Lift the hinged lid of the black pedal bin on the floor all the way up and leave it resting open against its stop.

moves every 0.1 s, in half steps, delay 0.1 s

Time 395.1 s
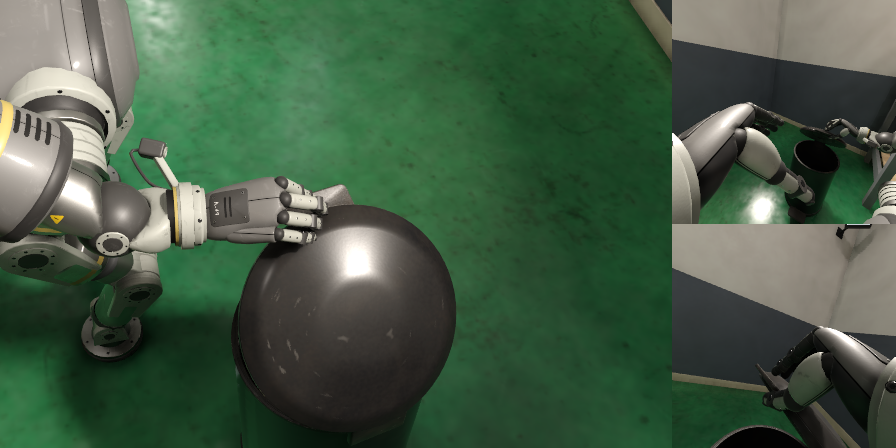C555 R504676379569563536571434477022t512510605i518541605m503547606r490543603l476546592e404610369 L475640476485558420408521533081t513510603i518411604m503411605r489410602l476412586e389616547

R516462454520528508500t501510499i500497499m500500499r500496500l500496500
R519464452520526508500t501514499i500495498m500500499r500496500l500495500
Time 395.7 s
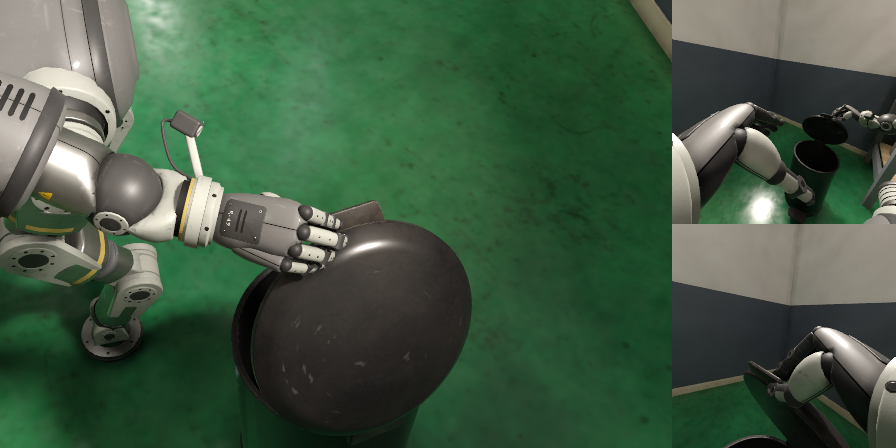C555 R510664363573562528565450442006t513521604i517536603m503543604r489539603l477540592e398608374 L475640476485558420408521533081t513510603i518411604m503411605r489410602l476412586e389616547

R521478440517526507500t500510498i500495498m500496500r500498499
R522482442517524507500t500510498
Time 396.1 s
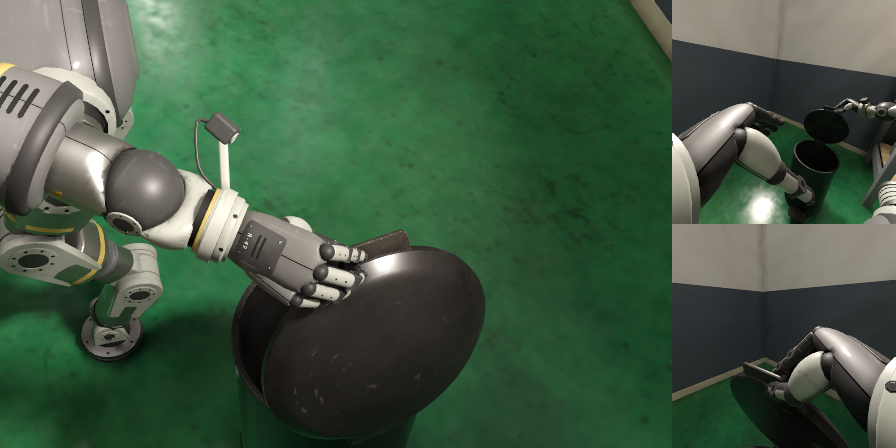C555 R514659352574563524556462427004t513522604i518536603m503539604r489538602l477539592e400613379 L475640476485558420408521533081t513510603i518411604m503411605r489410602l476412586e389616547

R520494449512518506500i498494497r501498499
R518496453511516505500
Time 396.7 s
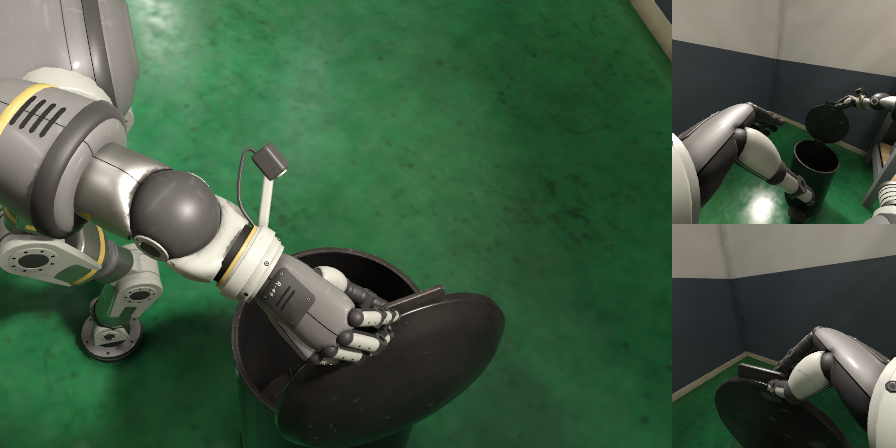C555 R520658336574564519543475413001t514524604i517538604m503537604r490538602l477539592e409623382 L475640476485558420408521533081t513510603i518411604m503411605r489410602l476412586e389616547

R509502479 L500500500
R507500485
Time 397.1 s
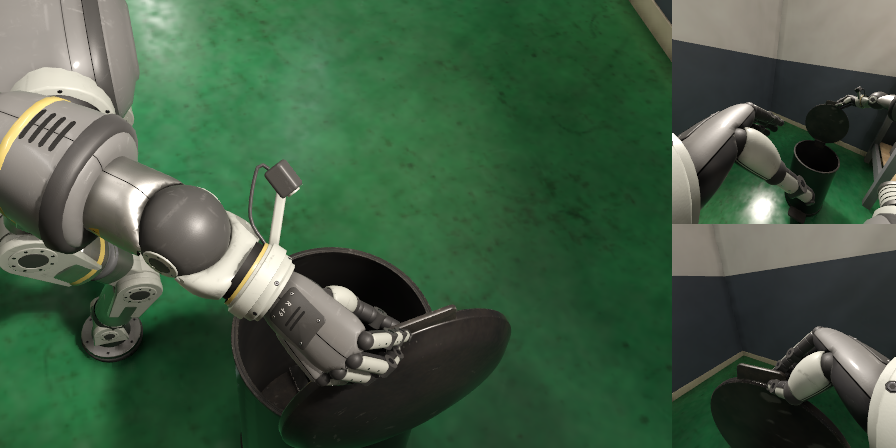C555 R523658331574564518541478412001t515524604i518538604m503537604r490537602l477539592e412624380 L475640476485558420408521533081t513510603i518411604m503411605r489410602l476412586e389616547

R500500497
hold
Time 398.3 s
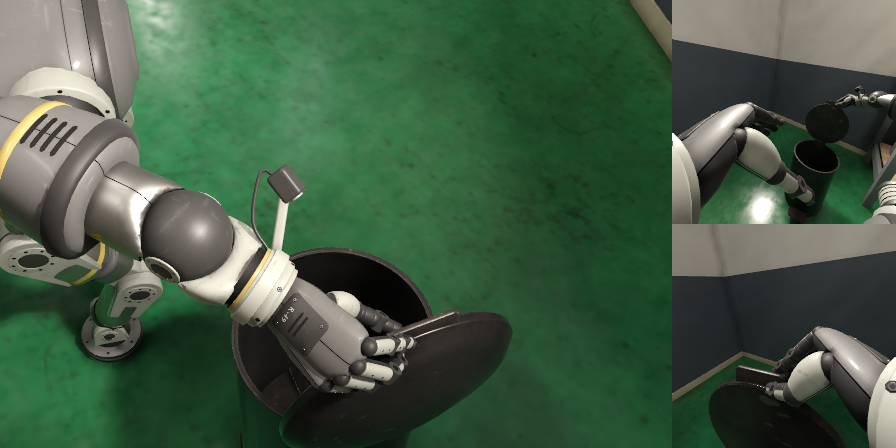C555 R523657330574565518541477412006t515520604i518539605m503539604r490538601l477541592e412624378 L475640476485558420408521533081t513510603i518411604m503411605r489410602l476412586e389616547

R500476500t498492500i500515500m500516501r500515501l500514500e495494496
R500462503t498490500i500519501m500518501r500517501l500518500e492494499
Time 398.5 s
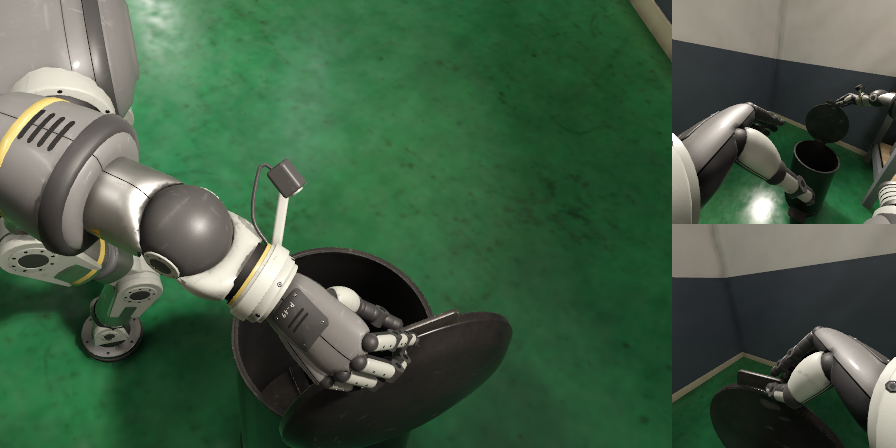C555 R523655330574564518541477412010t515519604i519541605m503542604r490542601l476544592e412623378 L475640476485558420408521533081t513510603i518411604m503411605r489410602l476412586e389616547

R495452511501500502500t499490500i499518500m500515501r500518501l500516500e489494505
R486446535t499490500i499517499m500514500r500516500l500516500e479498530
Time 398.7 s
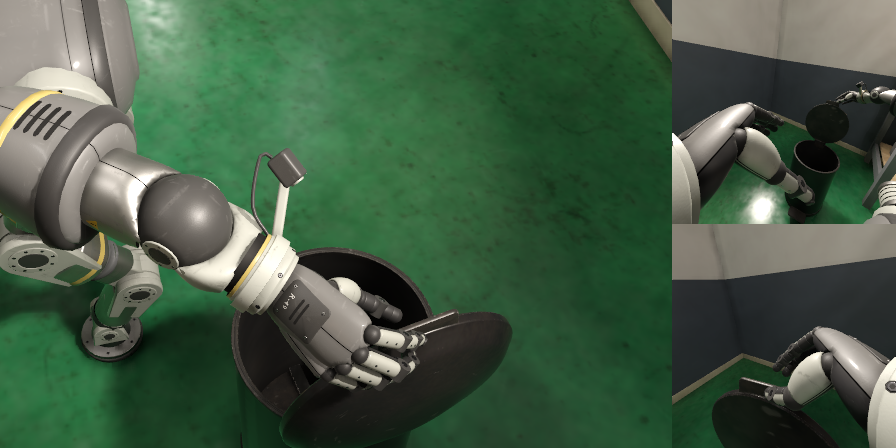C555 R523653330574564518541477412022t514515604i518548606m503551604r490549602l477551592e411623378 L475640476485558420408521533081t513510603i518411604m503411605r489410602l476412586e389616547

R475446557t500489500i499514499m500513500r500514500l500513500e470498551
R465462579t500489500i500512499m500513500r500513500l501510499e462496571
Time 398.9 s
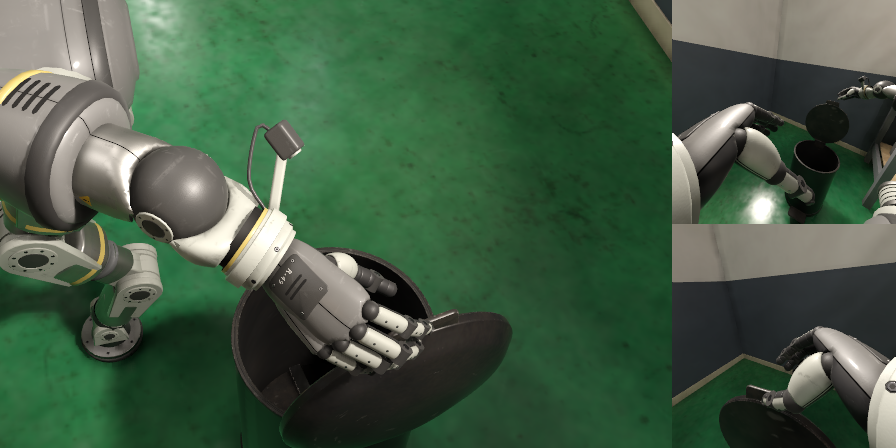C555 R522645333574565518541478412042t513507604i518563606m503562605r490563603l476564592e409622381 L475640476485558420408521533081t513510603i518411604m503411605r489410602l476412586e389616547

R462480588498500501500t500488500i500512500m500512500r500512500l501508498e453482568
R462492588t500491499i500510500m500510500r500510500l501507498e448466557
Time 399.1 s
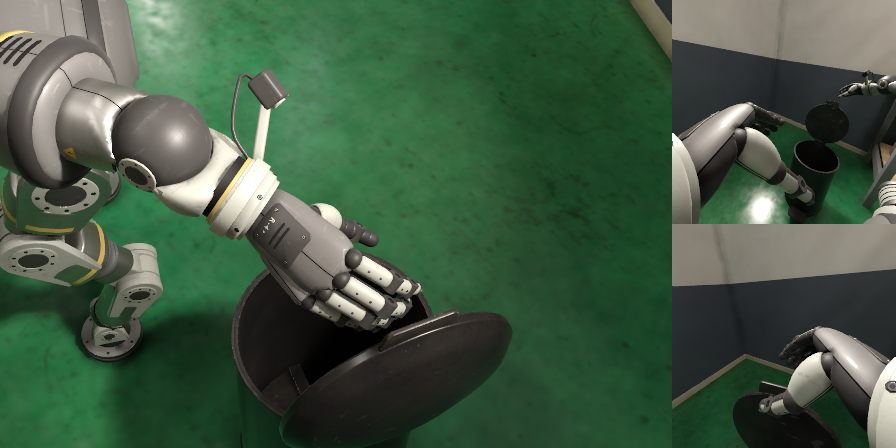C555 R519641339574565518541478412054t513502604i518569605m503569605r490569602l476571592e405622389 L475640476485558420408521533081t513510603i518411604m503411605r489410602l476412586e389616547

R467496580t500496500i500506500e449460546
R472500564l500503499e462466537
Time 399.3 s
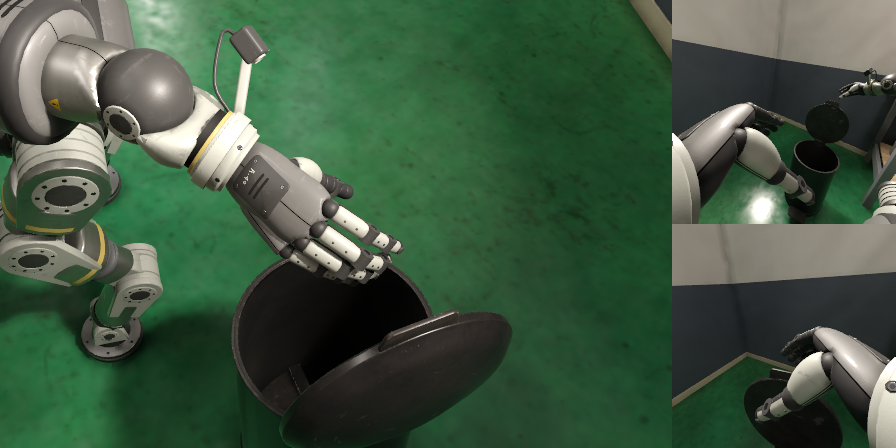C555 R514640351573566517541477412072t513493604i518578605m503578605r490578603l477577591e399619395 L476640476485558420408521533081t513510603i518411604m503411605r489410602l476412586e389616547

R481502546t500501501l499503499e475476527
R490502524t500503500e485484510
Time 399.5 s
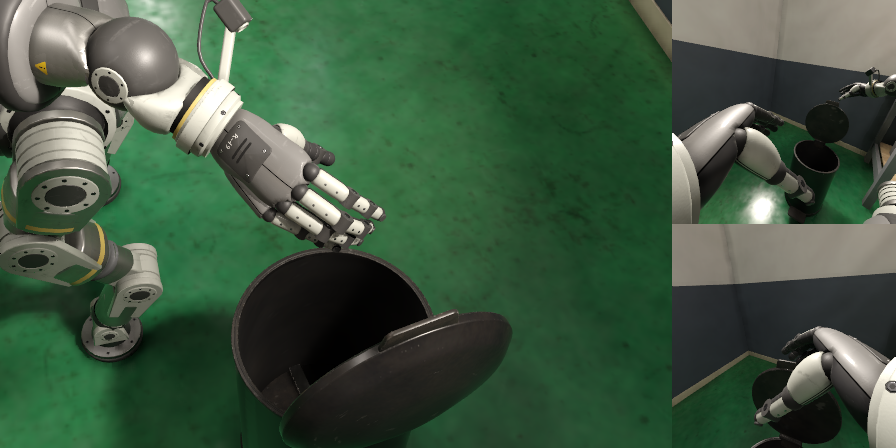C555 R510640359574566517541477412076t513492604i518580605m503580605r490581603l477579590e395615400 L475640476485558420408521533081t513510603i518411604m503411605r489410602l476412586e389617547

Re496494501
R500500500501500502500t500503500l500501500
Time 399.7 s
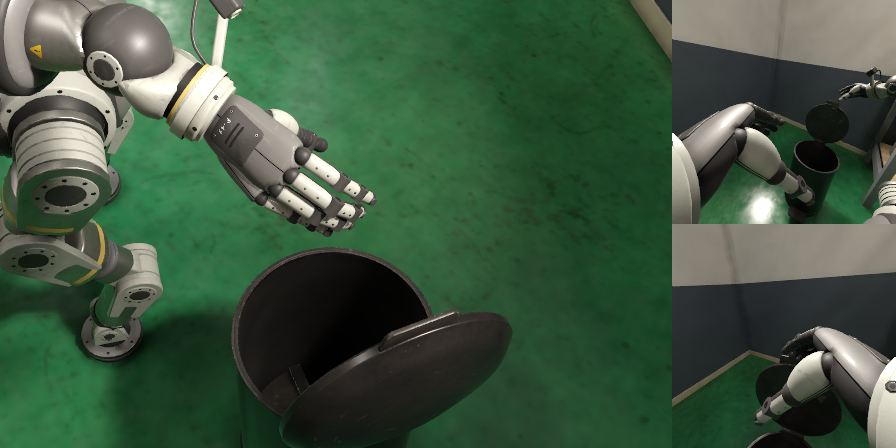C555 R509640362574565517541477412074t513493604i518580605m503580605r490581603l477581589e393613402 L475640476485558420408521533081t513510603i518411604m503411605r489410602l476412586e389616547

Rt500502500
Rt500503500
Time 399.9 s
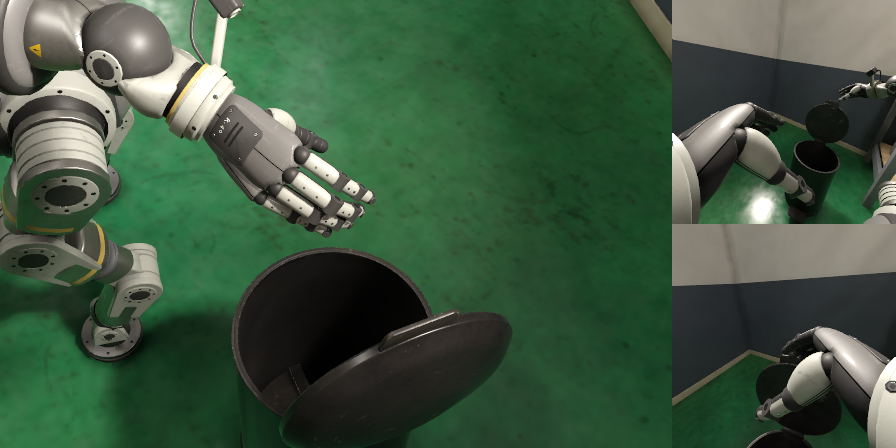C555 R509640362573566518541478412072t513495604i518580605m503580605r490581603l476582589e393613402 L475640476485558420408521533081t513510603i518411604m503411605r489410602l476412586e389616547

Rt500502500
hold
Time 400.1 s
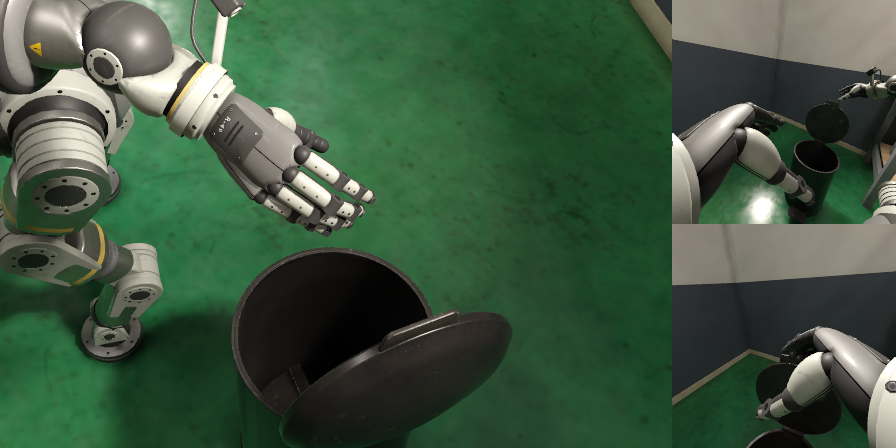C555 R509640362573566518541478411071t513497604i518580605m503580605r490581603l476582589e393613402 L475640476485558420408521533081t513510603i518411604m503411605r489410602l476412586e389616547

hold
hold
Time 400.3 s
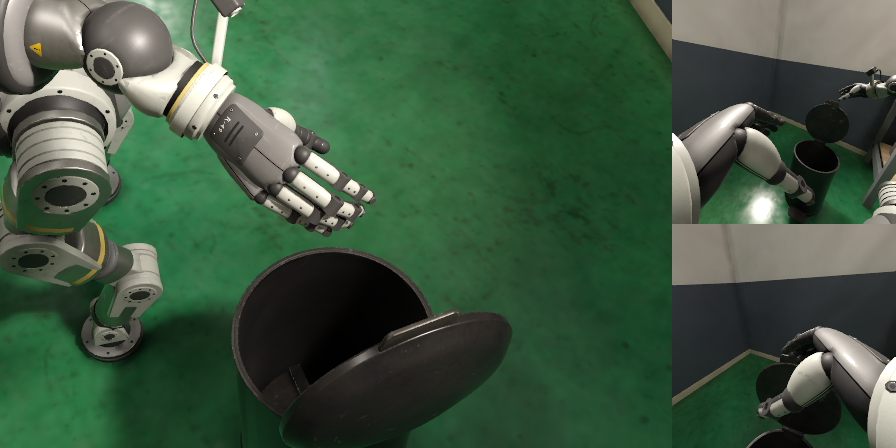C555 R509640362573566518541478412070t513498604i518580605m503580605r490581603l476582589e393613402 L475640476485558420408521533081t513510603i518411604m503411605r489410602l476412586e389616547

hold
hold
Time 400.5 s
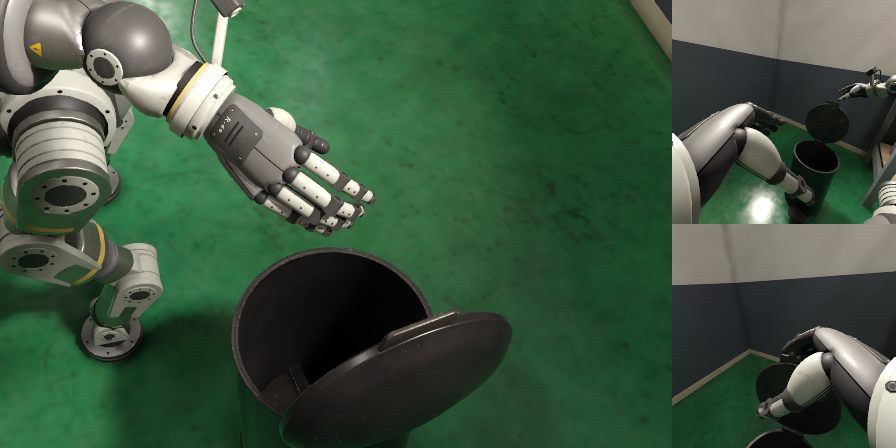C555 R509640362573566518541478412070t513498604i518580605m503580605r490581603l476582589e393613402 L475640476485558420408521533081t513510603i518411604m503411605r489410602l476412586e389616547

hold
hold
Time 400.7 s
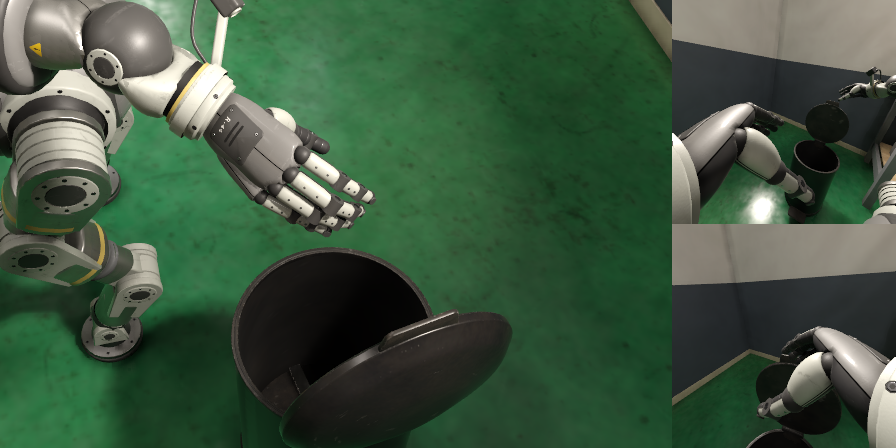C555 R509640362573566518541478412070t513498604i518580605m503580605r490581603l476582589e393613402 L475640476485558420408521533081t513510603i518411604m503411605r489410602l476412586e389616547

done
